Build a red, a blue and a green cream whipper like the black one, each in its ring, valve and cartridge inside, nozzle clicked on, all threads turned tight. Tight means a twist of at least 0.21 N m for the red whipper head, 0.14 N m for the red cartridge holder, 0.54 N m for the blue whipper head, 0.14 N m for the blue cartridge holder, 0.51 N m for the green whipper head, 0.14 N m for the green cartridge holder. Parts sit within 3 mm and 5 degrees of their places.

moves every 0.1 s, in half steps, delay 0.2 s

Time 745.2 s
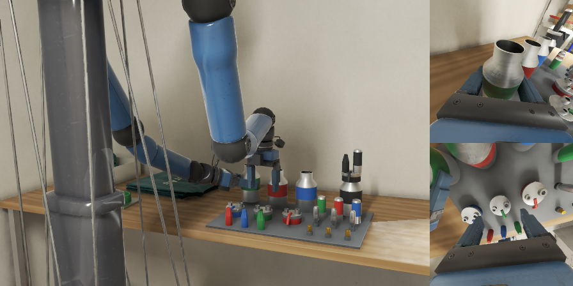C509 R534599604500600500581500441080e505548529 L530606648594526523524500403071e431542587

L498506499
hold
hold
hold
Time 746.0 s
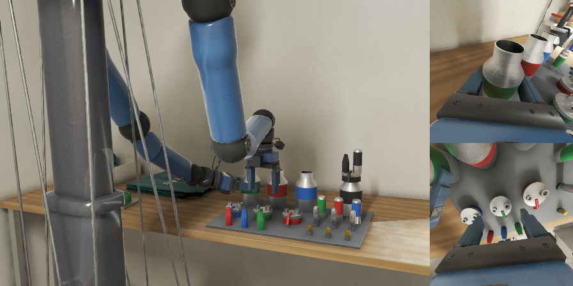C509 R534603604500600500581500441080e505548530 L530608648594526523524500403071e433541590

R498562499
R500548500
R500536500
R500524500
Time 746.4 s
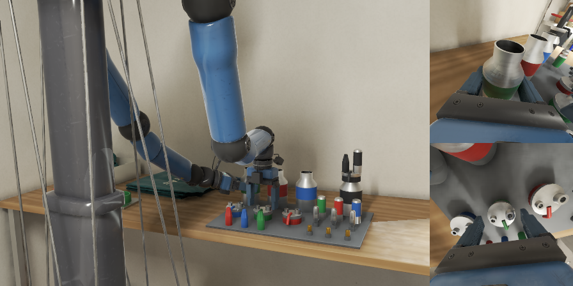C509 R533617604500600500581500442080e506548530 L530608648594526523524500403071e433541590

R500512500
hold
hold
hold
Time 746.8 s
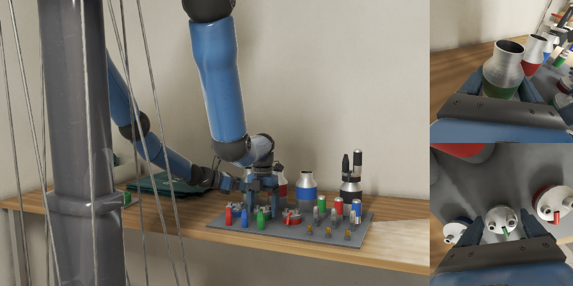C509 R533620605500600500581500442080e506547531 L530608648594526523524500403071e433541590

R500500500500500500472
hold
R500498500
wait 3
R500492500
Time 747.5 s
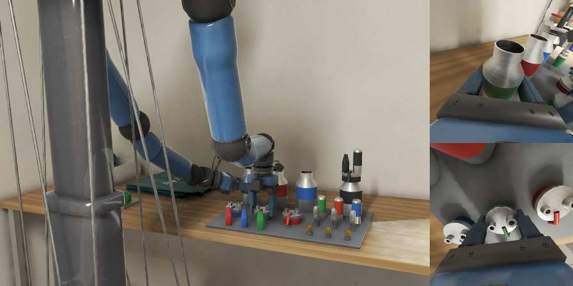C509 R534620605500600500581500442062e506547531 L530608648594526523524500403071e433541590

R500478500
R500460500500502500500
R499444502500508500500
R497424513498514499500
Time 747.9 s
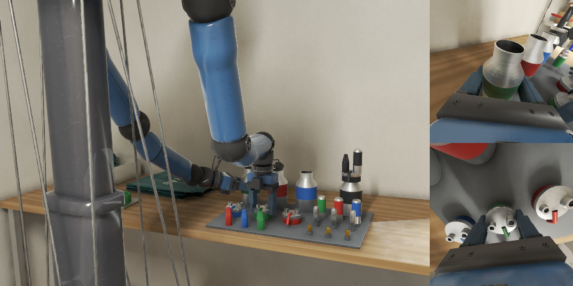C509 R534617605500600500581500441062e505548530 L530608648594526523524500403071e433541590

R495404530498522499500
R491396553499526502500
R487402573499528502500
R483414589500528500500
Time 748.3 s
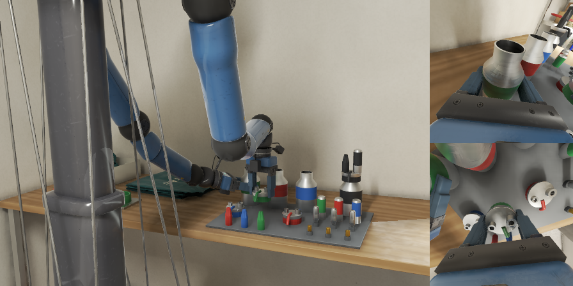C509 R533599609500600500573500431062e507545536 L530608648594526523524500403071e433541590

R481428600500528500500
R481448603500528500500
R483468602500526500500
R483490586503522500500
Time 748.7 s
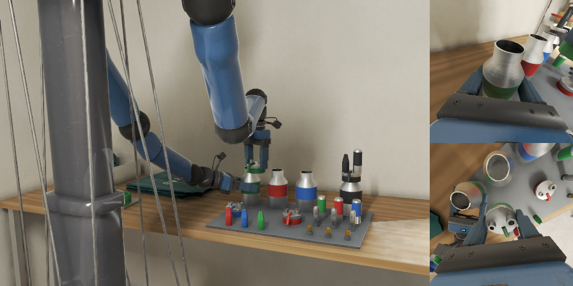C509 R529581632500600499554499416062e509533556 L530608648594526523524500403071e433541590

R489510562503516500500
R494524537501510498500
R497526516500506500500
R500520503
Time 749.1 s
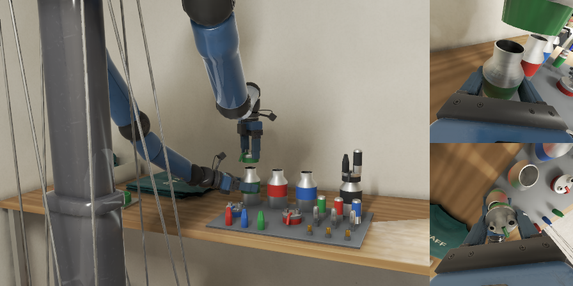C509 R527581646500600499543499410062e509520569 L530608648594526523524500403071e433541590

R501510498
hold
hold
hold
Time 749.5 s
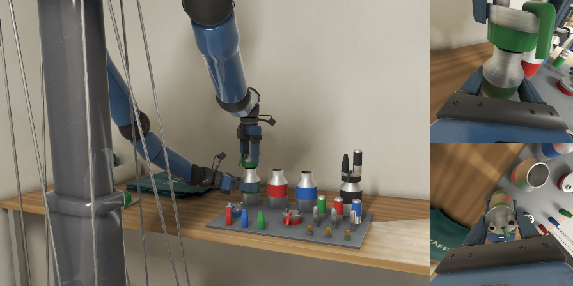C509 R527585648500600499542499409062e510519570 L530608648594526523524500403071e433541590

R501502498503500500500
R501506498
R501510498
R501510498
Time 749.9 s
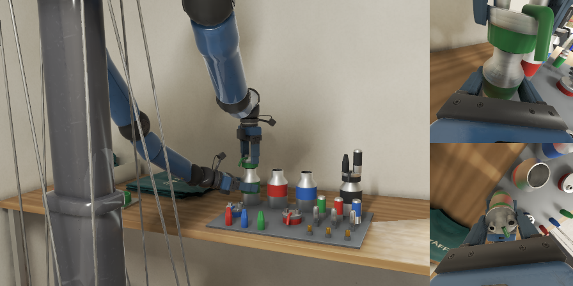C509 R527585647500600501542501409062e510520569 L530608648594526523524500403071e433541590

R500510497
R498510499
R498510499
R500506500
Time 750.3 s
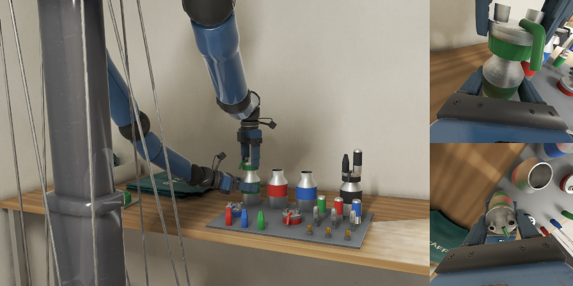C509 R527588647500600501542501409062e510520569 L530608648594526523524500403071e433541590

R500504500
hold
hold
R500504500500548500500
R501504498501596498500
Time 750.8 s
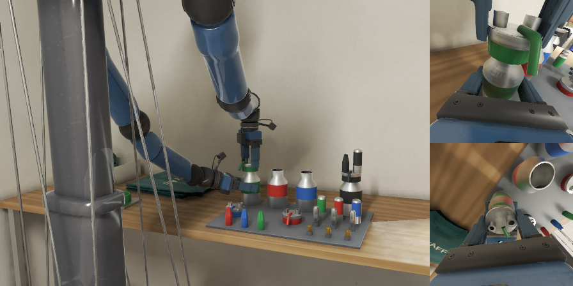C509 R527589647500600500542500409062e510519570 L530608648594526523524500403071e433541590

R500504497501614498500
R501504498500614500500
R500504500500614500500
R498504499500614500500
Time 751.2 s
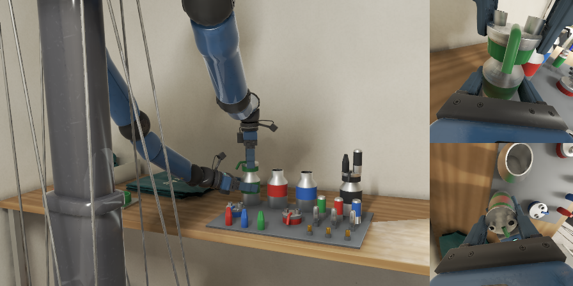C509 R527589647500600501476501403062e510520570 L530608648594526523524500403071e433541590

R500504497500616500500
R501504498500616500500
R500504500500614500500
R498504499500614500500
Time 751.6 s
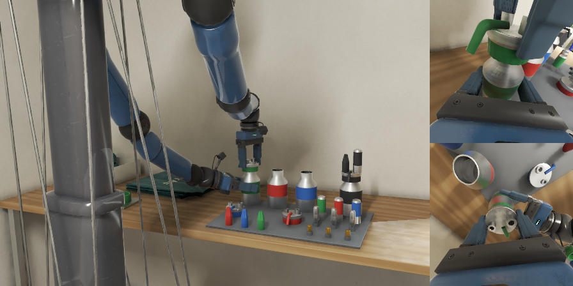C509 R527589647500600500406500465062e510520570 L530608648594526523524500403071e433541590

R500504500500614500500
R500504500500614500500
R501504498500616500500
R500504500500616500500
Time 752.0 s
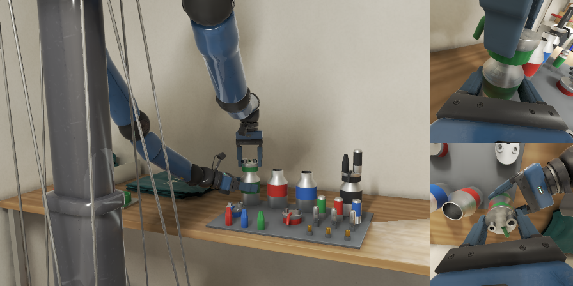C509 R527589647500600500407500537062e510519570 L530608648594526523524500403071e433541590

R500504500500614500500
R500504500500614500500
R501504498500616500500
R501504498500616500500
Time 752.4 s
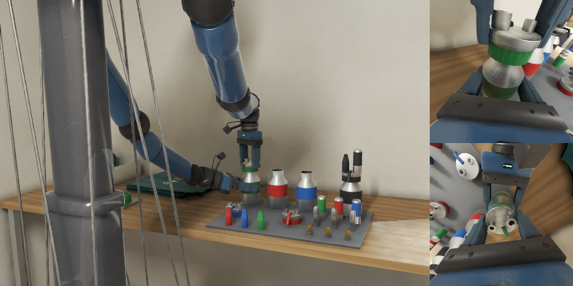C509 R527589647500600500478500598062e510519570 L530608648594526523524500403071e433541590

R500504500500614500500
R500504500500614500500
R500504500500616500500
R501504498500616500500
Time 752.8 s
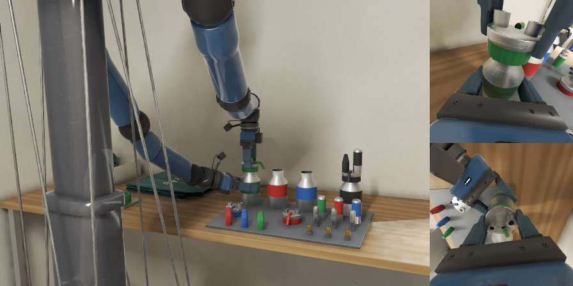C509 R527589647500600500550500586062e510519570 L530608648594526523524500403071e433541590

R501504498500614500500
R501504498500606500500
R500504500500568500500
hold
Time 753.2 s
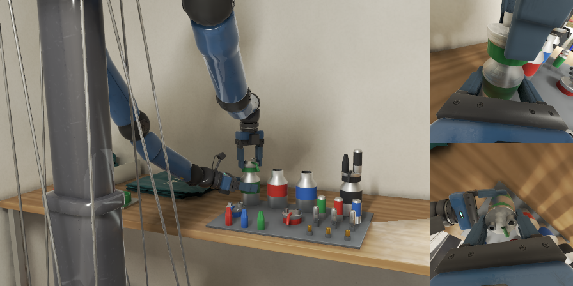C509 R527589647499600500600501510062e510519570 L530608648594526523524500403071e433541590

R500504500500506500500
hold
hold
R501504498500500500516
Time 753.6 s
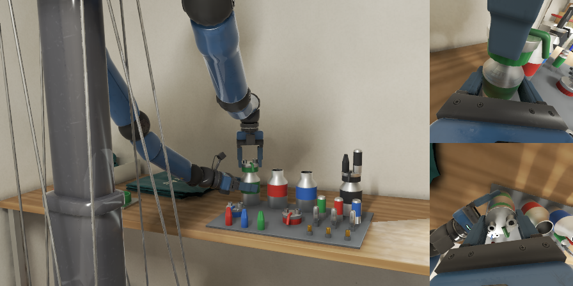C509 R527589647499600500600501499062e510519570 L530608648594526523524500403071e433541590

hold
hold
hold
R500500500
hold
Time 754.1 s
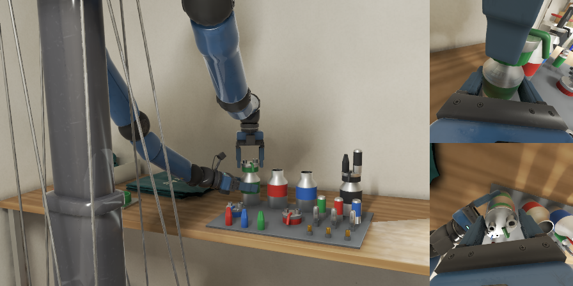C509 R527590647499600500600501499078e510519570 L530608648594526523524500403071e433541590

R500496500500492500500
R500486500500450500500
R500474500500408500500
R498468499500388500500
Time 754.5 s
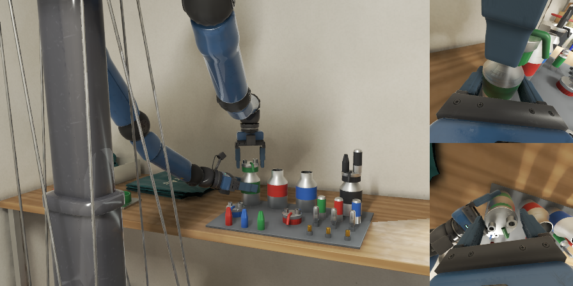C509 R527589647499600500599501515078e510519570 L530608648594526523524500403071e433541590

R498472499500386500500
R501484498500386500500
R501494498500386500500
R500498500500386500500
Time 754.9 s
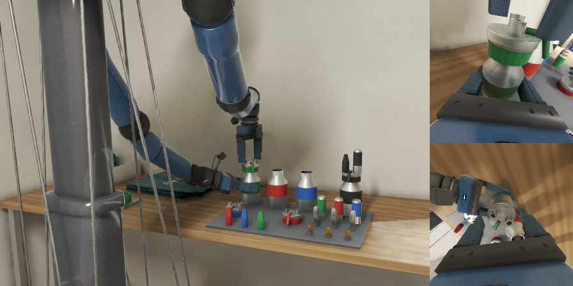C509 R527583647500600500554500584078e510520569 L530608648594526523524500403071e433541590

R500500500500386500500
R500500500500388500500
R501500498500388500500
R498498499500386500500
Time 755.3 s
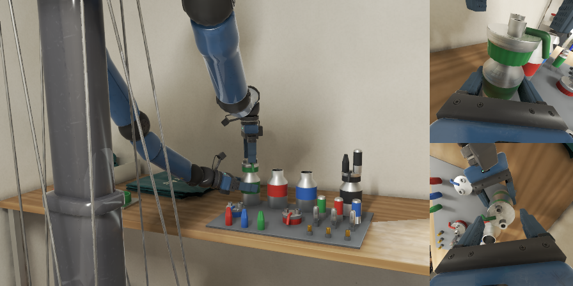C509 R527583647500600500471500596078e510520570 L530608648594526523524500403071e433541590

R498498499500386500500
R500500500500388500500
R501500498500388500500
R500498500500388500500
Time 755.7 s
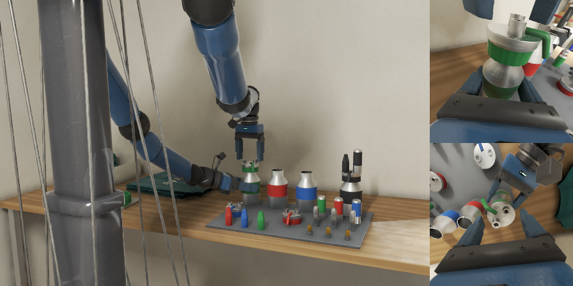C509 R527583647500600500409500541078e510520569 L530608648594526523524500403071e433541590

R500498500500388500500
R500500500500386500500
R500500500500386500500
R500500500500388500500
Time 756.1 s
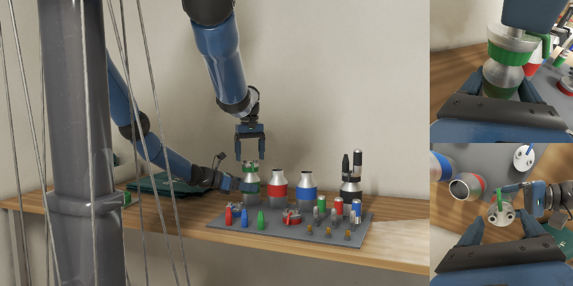C509 R527583647500600500415500448078e510520569 L530608648594526523524500403071e433541590

R500498500501388498500
R500498500501386498500
R498500499500388500500
R500500500500388500500
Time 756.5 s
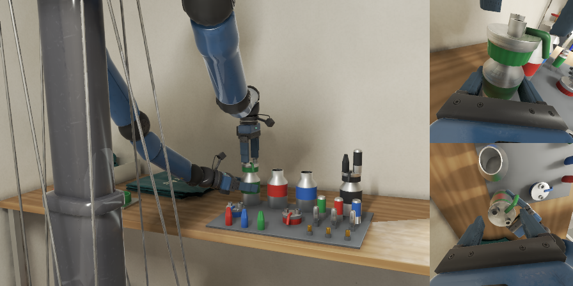C509 R527583647500600501483501401078e509520569 L530608648594526523524500403071e433541590

R501498498500386500500
R500498500500386500500
R500502500500392500500
R500512500500420500500
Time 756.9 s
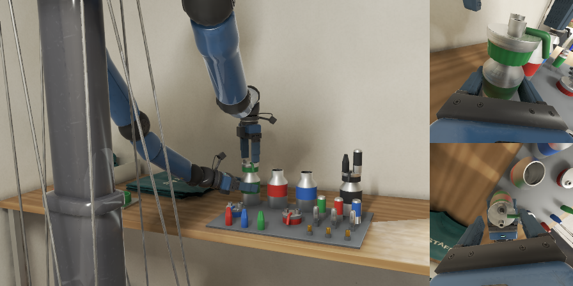C509 R527583647500600501563501423078e510520569 L530608648594526523524500403071e433541590

R498524499500450500500
R498530499500462500500
R500528500500466500500
R500516500500480500500
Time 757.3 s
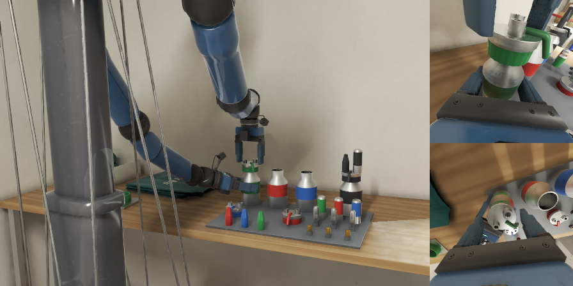C509 R527587647500600500587500451078e510520570 L530608648594526523524500403071e433541590

hold
hold
hold
hold
R501498498500500500474
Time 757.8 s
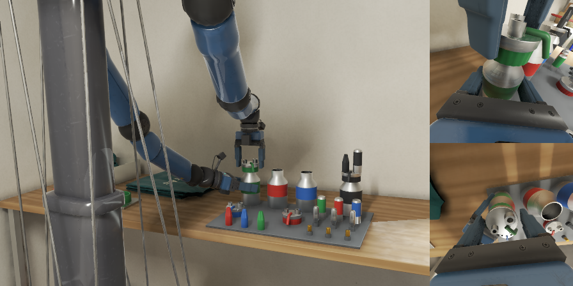C509 R527589647500600500591500459078e510519570 L530608648594526523524500403071e433541590

hold
R500500500
hold
hold
hold
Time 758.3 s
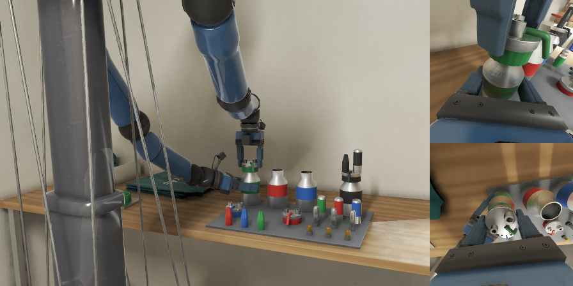C509 R527589647500600500591500459062e510519570 L530608648594526523524500403071e433541590

R500500500501528498500
R500500497501576498500
R500500497501608498500
R500500497500616500500
R498500499500618500500
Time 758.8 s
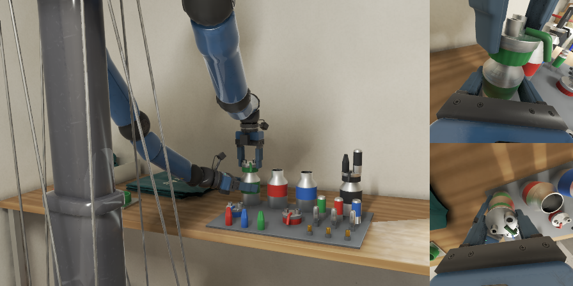C509 R527589647500600500570500428062e510520569 L530608648594526523524500403071e433541590

R498500499500618500500
R498500499498618499500
R498500499498618499500
R500500497500620500500
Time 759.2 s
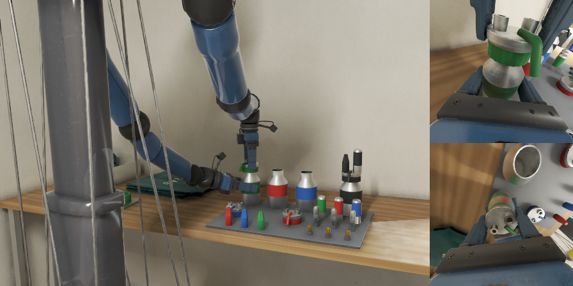C509 R527590647500600500477500403062e510520570 L530608648594526523524500403071e433541590

R500500497500620500500
R500500500500618500500
R500500500500618500500
R498500499500618500500
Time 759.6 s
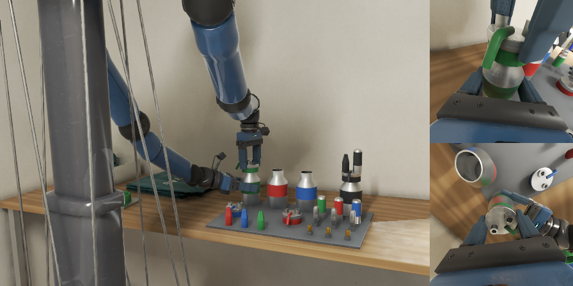C509 R527590647500600500415500448062e510519570 L530608648594526523524500403071e433541590

R498500499500618500500
R498500499500618500500
R498500499500618500500
R500500500500620500500
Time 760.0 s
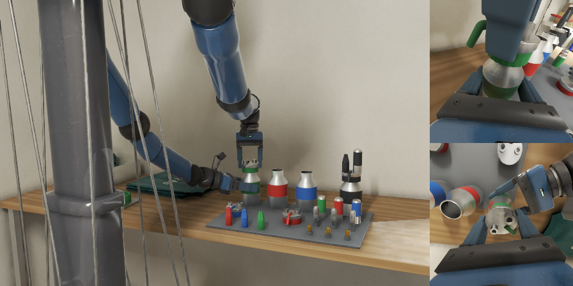C509 R527590647500600500410500544062e510519570 L530608648594526523524500403071e433541590

R501500498500620500500
R501500498500620500500
R498500499500618500500
R498500499500618500500
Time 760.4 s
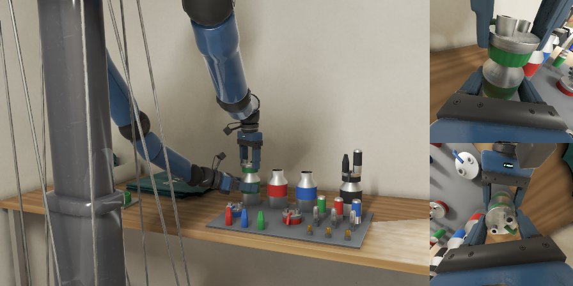C509 R527590647500600500468500595062e510519570 L530608648594526523524500403071e433541590

R498500499500618500500
R498500499500618500500
R498500499500618500500
R500500500500620500500
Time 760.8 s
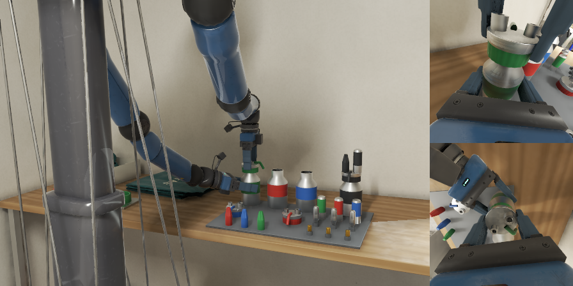C509 R527590647500600500554500584062e510520570 L530608648594526523524500403071e433541590

R501500498500620500500
R500500497500592500500
R498500499500544500500
hold
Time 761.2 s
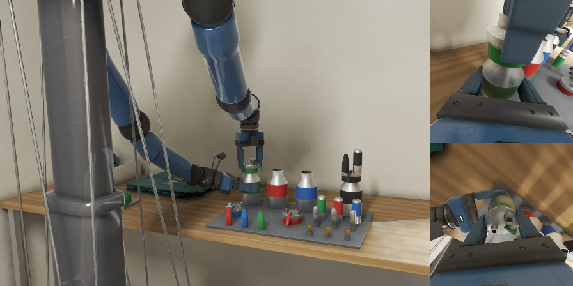C509 R527590647500600501599500512062e510520569 L530608648594526523524500403071e433541590

hold
R498500499500500500516
hold
hold
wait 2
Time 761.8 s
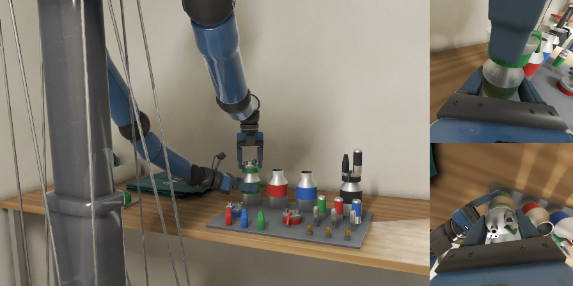C509 R527590647500600501600500502062e510520569 L530608648594526523524500403071e433541590

hold
R503496500500492500500
R503484500500450500500
R500472500500408500500
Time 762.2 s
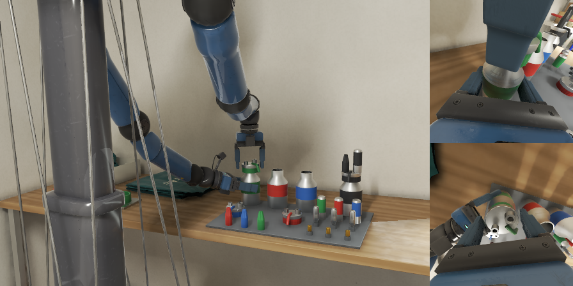C509 R527590647500600500600500502078e510520569 L530608648594526523524500403071e433541590

R498470499500388500500
R498472499500384500500
R500482500500384500500
R500492500500384500500
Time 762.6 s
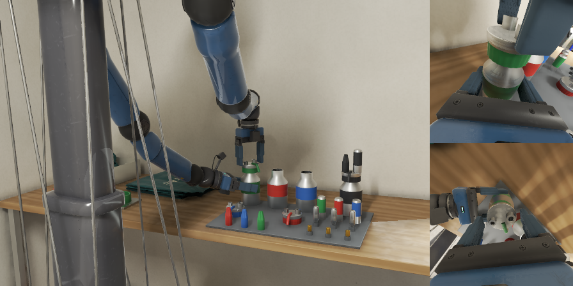C509 R527585647500600501576500565078e510521569 L530608648594526523524500403071e433541590

R500498500500384500500
R500500500500384500500
R498498499500382500500
R500498497500382500500
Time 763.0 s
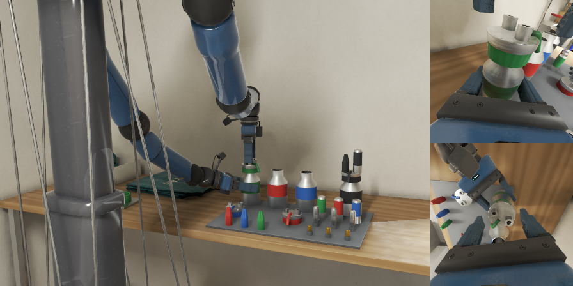C509 R527583647500600500498500600078e510520569 L530608648594526523524500403071e433541590

R501500498500384500500
R500500500500384500500
R500498500500384500500
R500498500500384500500
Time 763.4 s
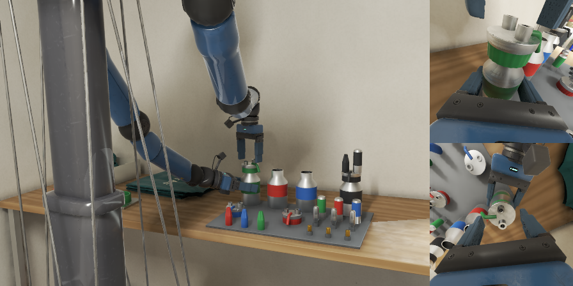C509 R527583647500600500421500562078e510520569 L530608648594526523524500403071e433541590

R500498500500384500500
R498502499500382500500
R498514499500384500500
R501526498500384500500
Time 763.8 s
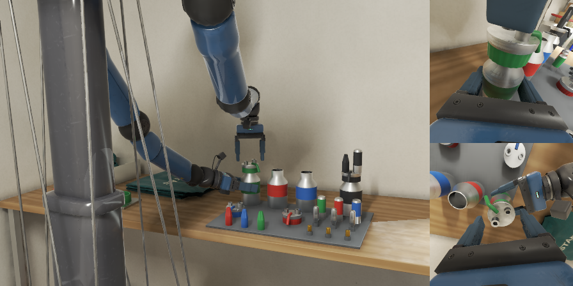C509 R527583647500600500405500467078e510520569 L530608648594526523524500403071e433541590

R501528498500384500500
R500526500501392498500
R500516500501432498500
R498504499500476500500
